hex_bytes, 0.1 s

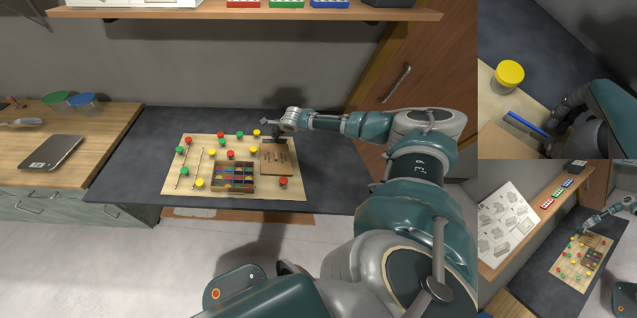R 179 562 573, 0 100 0, 1 0 100, 7, tips 16 37 123, 23 59 125, 7 60 124, -10 40 65, -22 39 59. Base. Head -21 52. Camera 607, 0 79 61, 100 0 0

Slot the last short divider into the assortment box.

7FE7FF80E800800800EF5800800800800800800800800800800800800800800800800800800800800
